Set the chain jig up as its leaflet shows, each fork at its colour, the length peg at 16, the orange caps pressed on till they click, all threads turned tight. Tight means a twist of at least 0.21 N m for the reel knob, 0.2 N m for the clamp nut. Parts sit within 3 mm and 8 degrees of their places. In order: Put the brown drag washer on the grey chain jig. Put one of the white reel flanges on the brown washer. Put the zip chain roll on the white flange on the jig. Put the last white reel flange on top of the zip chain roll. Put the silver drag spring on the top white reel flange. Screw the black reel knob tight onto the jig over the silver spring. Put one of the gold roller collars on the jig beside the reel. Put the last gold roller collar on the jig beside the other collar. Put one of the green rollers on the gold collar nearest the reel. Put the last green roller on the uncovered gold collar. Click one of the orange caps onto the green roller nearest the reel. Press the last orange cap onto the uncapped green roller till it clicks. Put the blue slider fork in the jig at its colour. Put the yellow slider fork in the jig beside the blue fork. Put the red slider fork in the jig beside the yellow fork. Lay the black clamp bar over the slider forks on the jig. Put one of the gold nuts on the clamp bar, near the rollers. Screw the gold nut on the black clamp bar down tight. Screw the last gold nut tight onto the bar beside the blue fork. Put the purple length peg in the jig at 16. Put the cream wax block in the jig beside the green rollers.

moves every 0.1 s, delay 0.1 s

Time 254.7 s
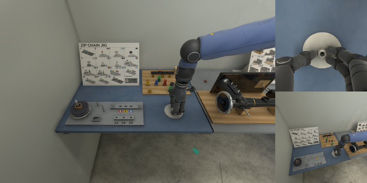C543 R547640366500600500508500400023t500477675i515523677m485523677e641509336 E495543

Rt500496501i500502501m500501501
Rt500497501m500501501
R499499499
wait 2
R499500499t500504500i500496500m500496500
hold
Rm500496500
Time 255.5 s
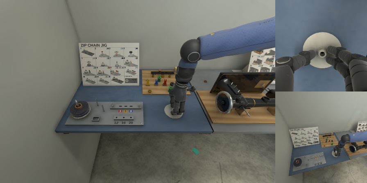C543 R547640366499600500508500400025t500476676i515523678m485523678e641509336 E495543

Rt500504500i500496500m500496500
Ri500496500m500496500
Rt500504500i500496500m500496500
Rt500504500i500501500m500496500
Rt500499500m500496500
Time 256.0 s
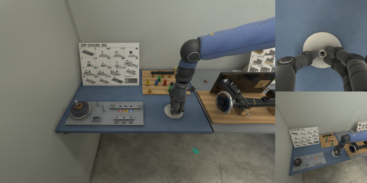C543 R547640366499600500508500400014t500481676i515519678m485517678e641509336 E495543

Rt500499500i500499500m500499500
Rt500503499i500496499m500498499
Rt500507498i500494499m500497499
Rt500508497i500494498m500495498
R499496499
R499490499m500495498
R490485499e495490500
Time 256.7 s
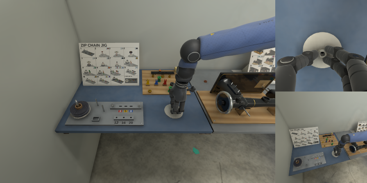C543 R547640366499600500508500400011t500483676i515518678m485515678e641509335 E495543

R475484498t500506498e481487510
R460484498e469486520
R451483498e462486524
R447483498e457487525
R446484498e457488523
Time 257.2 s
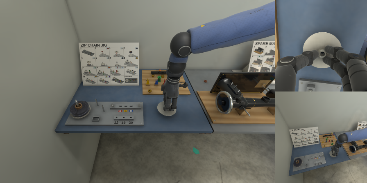C543 R533632365500600500508500400011t500483676i515518678m485515677e629502342 E495543

R446484498e456489521
R446485498e454490520
R446485497e455491518
R446486497e455491516
R446486498e455493514
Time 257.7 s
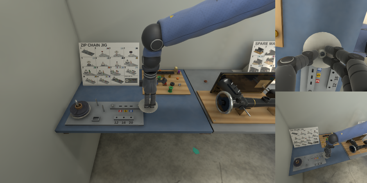C543 R506624365500600500508500400011t500483676i515518678m485515677e604494354 E495543

R446486498e454493513
R445486497e454494511
R445486497e454495509
R446487497e454496507
R446487498e454496506
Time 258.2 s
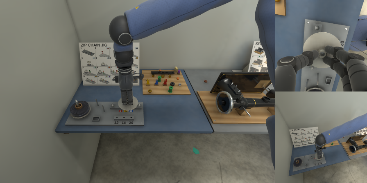C543 R478618364500600500508500400011t500483676i515518678m485515677e578489360 E495543

R446488498e453497505
R445488498e453498503
R445489497e453499501
R445489497e453499499
R445489497e453500498
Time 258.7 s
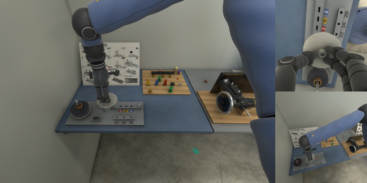C543 R450612363500600499508499400011t500483676i515518678m485515677e552487361 E495543

R445490498e452501496
R445492497e452503495
R446494497e452504493
R454498497e458506494
R466503498e469508497
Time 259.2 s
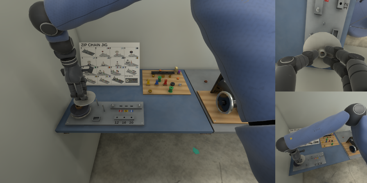C543 R424608362500600499508499400011t500483676i515518678m485515677e526487359 E495543

R480505499e482507499
R492503499
hold
R500498499
hold
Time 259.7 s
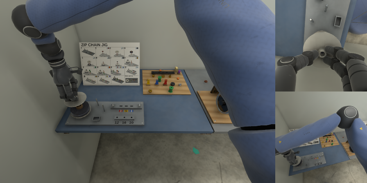C543 R412609362500600499508499400011t500483676i515518678m485515677e516489357 E495543

hold
R499501499502500500500
R499504499502500499500
R499507498
R500509499
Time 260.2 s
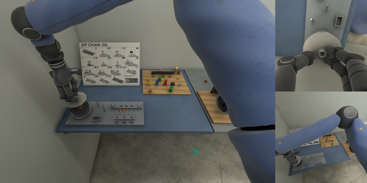C543 R412611362501600501508501400011t500483676i515518678m485515677e515489357 E495543

R500510499
R500512499
R499516498
R499518499
R500516499
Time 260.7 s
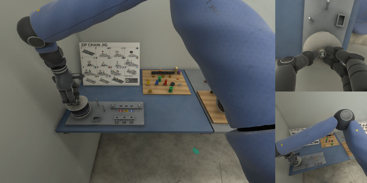C543 R412618362501600501508501400011t500483676i515518678m485515677e514493359 E495543

R500510499
hold
R500500499
hold
hold
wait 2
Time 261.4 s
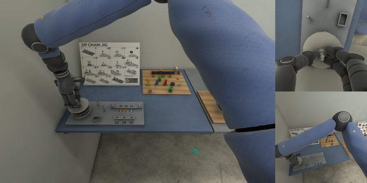C543 R412622362501600501508501400011t500483676i515517677m485515677e513496360 E495543

R500500499
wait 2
Rt500503499i500497499m500498499
R500499499t500501500i500499500m500499500
R500498499t500498500i500502500m500502500
R500496499t500497500i500503500m500503500
R500486499t500496500i500504500m500504500
R500473499e504484494
R502459500t500498500m500504500e508475490
R507450502t500498500e514471489
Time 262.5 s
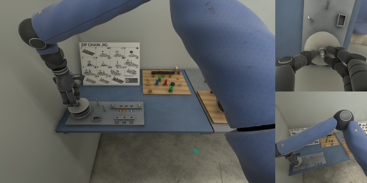C543 R412617362501600501508501400020t500478676i515522678m485519678e515493359 E495543

R520452507m500503500e526474493
R533461513e536478497
R543473516e543484500
R548482518e546489502
R550489519e548494503
